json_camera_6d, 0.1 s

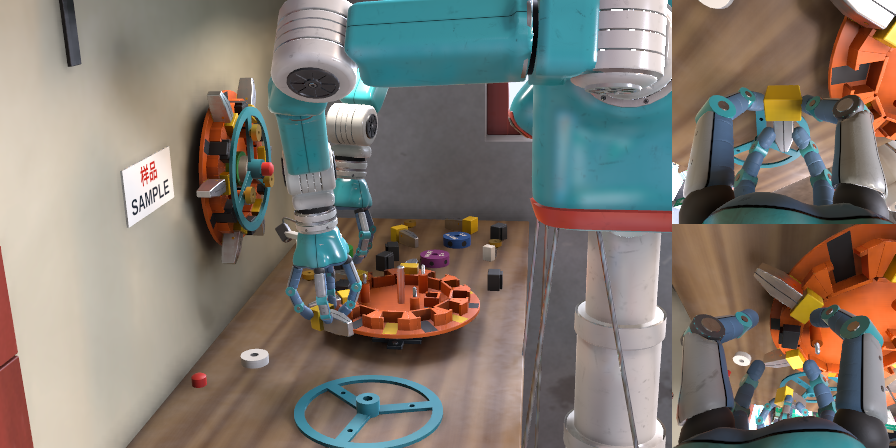R 12 47 1466, -7 99 14, 60 15 -79, 64, tips 0 -39 123, 40 0 123, 0 38 123, -38 0 123. L -10 126 1281, 13 95 28, 11 -29 95, 34, tips 0 27 122, 30 0 123, 0 -21 123, -20 0 122. Base. Camera 592, -5 -96 -29
{"right": {"position": [0.012, 0.047, 1.466], "rotation": [0.801, -0.027, 0.598, 0.595, 0.149, -0.790], "gripper": 0.064, "thumb": [0.000, -0.039, 0.123], "index": [0.040, 0.000, 0.123], "middle": [0.000, 0.038, 0.123], "ring": [-0.038, 0.000, 0.123]}, "left": {"position": [-0.010, 0.126, 1.281], "rotation": [-0.986, 0.092, 0.137, 0.106, -0.289, 0.952], "gripper": 0.034, "thumb": [0.000, 0.027, 0.122], "index": [0.030, 0.000, 0.123], "middle": [0.000, -0.021, 0.123], "ring": [-0.020, 0.000, 0.122]}, "base": [0.000, 0.000, 0.000]}

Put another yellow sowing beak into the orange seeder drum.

{"right": {"position": [0.010, 0.041, 1.519], "rotation": [0.782, -0.060, 0.620, 0.620, 0.168, -0.766], "gripper": 0.075, "thumb": [0.000, -0.044, 0.123], "index": [0.045, 0.000, 0.123], "middle": [0.000, 0.044, 0.123], "ring": [-0.044, 0.000, 0.123]}, "left": {"position": [0.023, 0.111, 1.294], "rotation": [-0.891, 0.010, 0.453, 0.428, -0.311, 0.849], "gripper": 0.020, "thumb": [0.000, 0.017, 0.118], "index": [0.015, 0.000, 0.118], "middle": [0.000, -0.005, 0.115], "ring": [-0.005, 0.000, 0.115]}, "base": [0.000, 0.000, 0.000]}
